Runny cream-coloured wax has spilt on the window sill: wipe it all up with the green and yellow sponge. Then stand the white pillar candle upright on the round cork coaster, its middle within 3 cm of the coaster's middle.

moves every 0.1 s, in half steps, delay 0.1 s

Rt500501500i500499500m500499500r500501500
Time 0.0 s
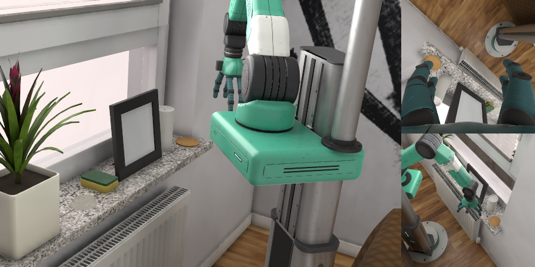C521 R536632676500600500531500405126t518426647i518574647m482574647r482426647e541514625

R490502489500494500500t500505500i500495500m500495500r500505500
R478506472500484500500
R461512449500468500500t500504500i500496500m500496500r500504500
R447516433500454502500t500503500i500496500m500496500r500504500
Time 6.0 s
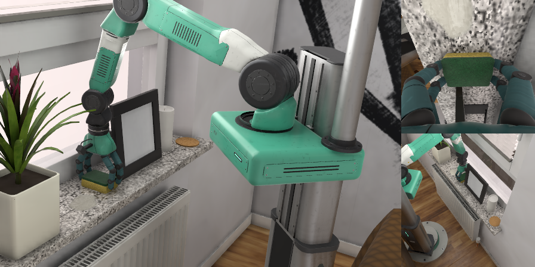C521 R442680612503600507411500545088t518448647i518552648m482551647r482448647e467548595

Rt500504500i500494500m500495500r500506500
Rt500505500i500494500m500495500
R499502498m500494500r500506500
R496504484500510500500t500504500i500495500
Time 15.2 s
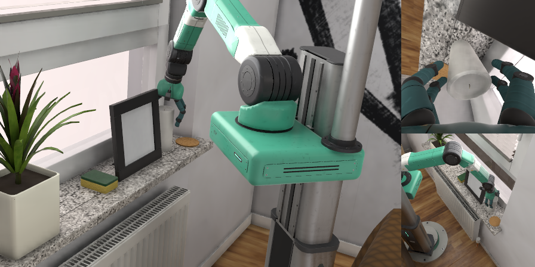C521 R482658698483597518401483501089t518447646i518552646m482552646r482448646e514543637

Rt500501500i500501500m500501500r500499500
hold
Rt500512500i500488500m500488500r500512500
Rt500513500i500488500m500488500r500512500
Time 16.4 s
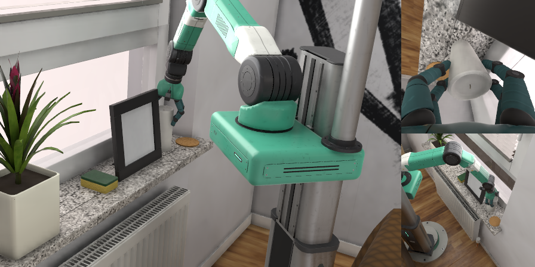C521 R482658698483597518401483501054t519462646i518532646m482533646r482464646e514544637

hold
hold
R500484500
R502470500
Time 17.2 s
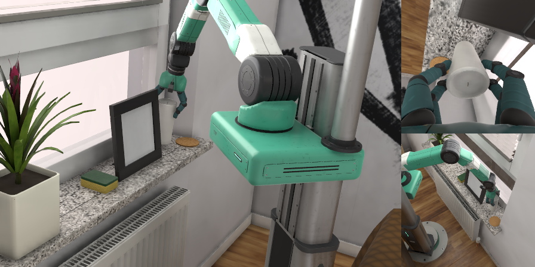C521 R485650700483597518401483501052t519464646i518532646m482531646r482465646e516539636

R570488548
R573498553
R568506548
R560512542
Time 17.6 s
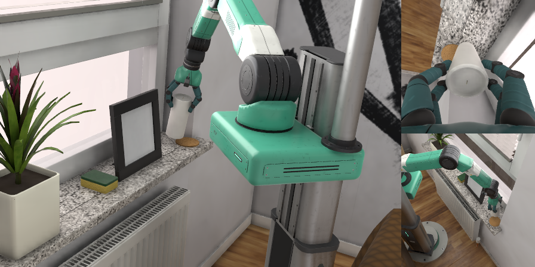C521 R498648710483597518401483501052t519464646i518532646m482530646r482465646e524541640

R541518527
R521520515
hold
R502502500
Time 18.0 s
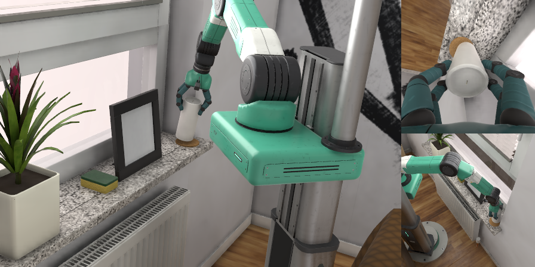C521 R506652715483597518401483501052t519464646i518532646m482530646r482465646e529547644

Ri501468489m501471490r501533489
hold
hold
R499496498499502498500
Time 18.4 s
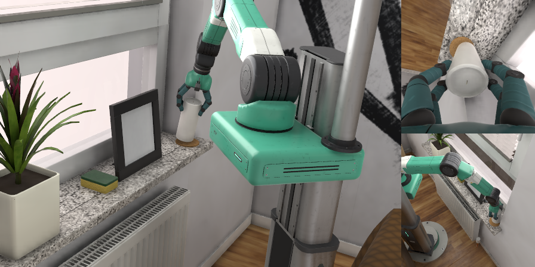C521 R506652715483597518401483501052t519464646i518532646m482530646r482465646e529547644

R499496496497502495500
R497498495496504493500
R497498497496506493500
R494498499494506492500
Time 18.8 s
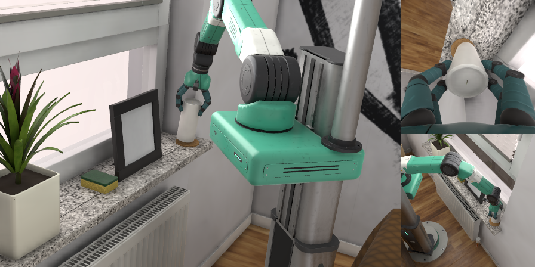C521 R505653714487598516401487503052t519464646i518532646m482530646r482465646e528548644

R494498499494506490500
R494502499494506490500
R494506499494506490500
R496508499496506493500i501468489m501471490r501533489
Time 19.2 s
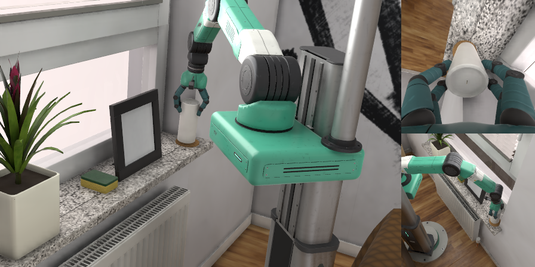C521 R504653714494599512401493508052t519464646i518532646m482530646r482465646e525551644

R498508500499504496500i501468489m501471490r501533489
Ri501468489m501471490r501533489
Ri501468489m501471490r501533489
Ri501468489m501471490r501533489
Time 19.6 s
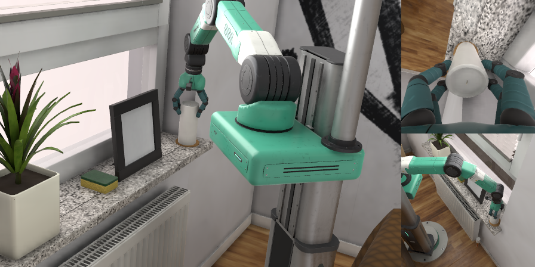C521 R504655714497599511401496510052t519464646i518532646m482530646r482465646e524554645

Ri502468489m502471490r502533489
Ri502468489m502471490r502533489
R500502500t499511498i501483496m501485496r501517496
Rt500500499i500499500m500499500r500501500
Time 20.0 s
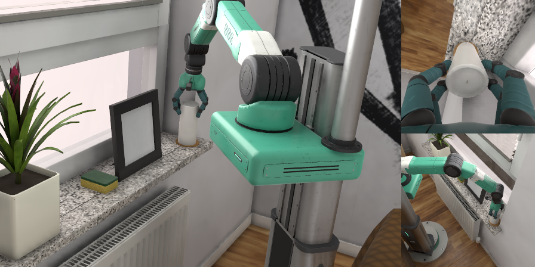C521 R504655714497599511401496510052t519464646i518532646m482531646r482465646e524554645

Rt500498500i500502500m500502500r500498500
Rt500496500i500504500m500504500r500496500
Rt500490500i500512500m500513500r500491500
Rt499482500i500521500m500522500r500483500
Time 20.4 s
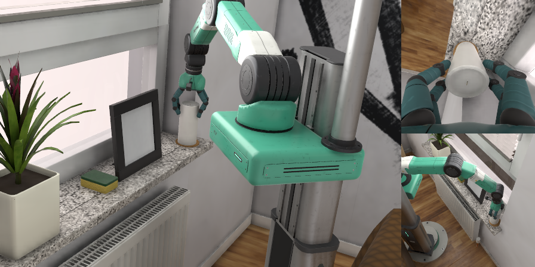C521 R504655714497599511401496510060t520460646i518536646m482535646r482461646e524554645

Rt499489501i500516501r500486500
Rt499496501i500508500m500509500r500493500
Rm500501500
Rm500498500r500501500
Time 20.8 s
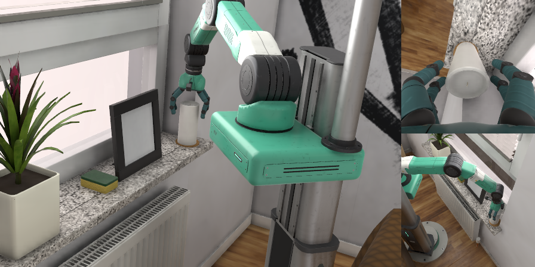C521 R504655714497599511401496510089t519447647i518553647m482554646r482447646e524554645

R500488500
R500468500
R503442495
R509420488
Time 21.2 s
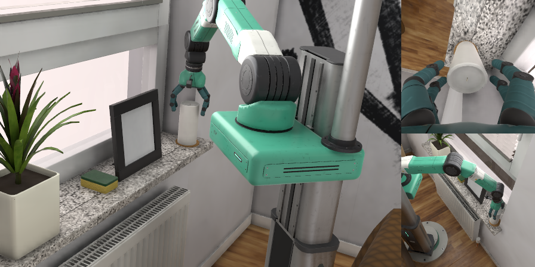C521 R504651714497599511401496510089t519448647i518552646m482552646r482448646e524552644

R521412474
R538422456
R546442446
R544464449498500500500
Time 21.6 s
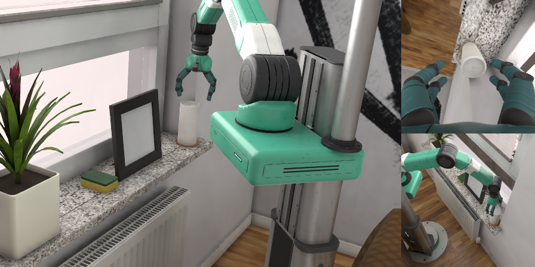C521 R510635707497599511401496510089t519448647i518552646m482552646r482448646e527536638

R529484466
R512494484
hold
R500500500
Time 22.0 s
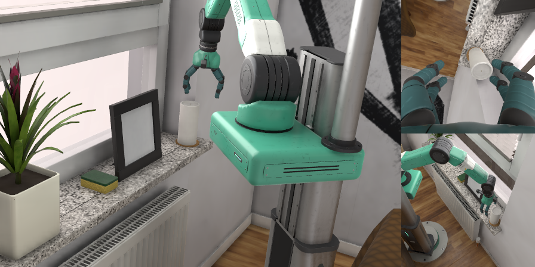C521 R515631701497599511401496510089t519448647i518552646m482552646r482448646e531527634

hold
hold
hold
hold
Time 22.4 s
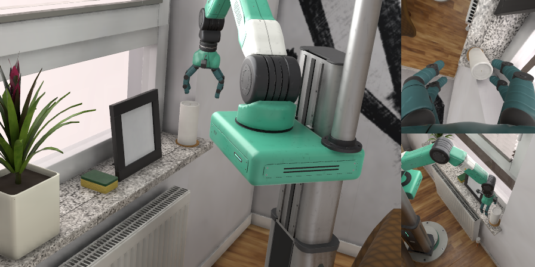C521 R515632701497599511401496510089t519448647i518552646m482552646r482448646e531527634

hold
hold
hold
hold
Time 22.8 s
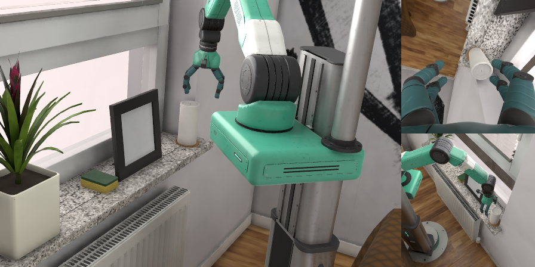C521 R515632701497599511401496510089t519448647i518552646m482552646r482448646e531527634

hold
hold
hold
hold
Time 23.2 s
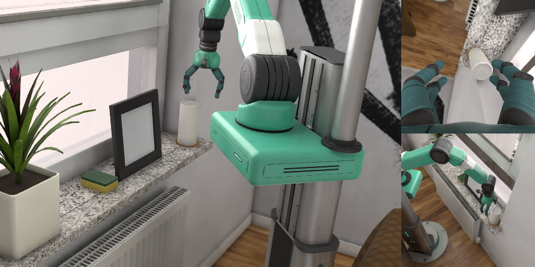C521 R515632701497599511401496510089t519448647i518552646m482552646r482448646e531527634

hold
hold
hold
hold
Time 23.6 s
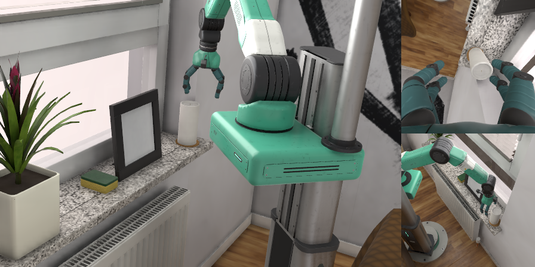C521 R515632701497599511401496510089t519448647i518552646m482552646r482448646e531527634

done
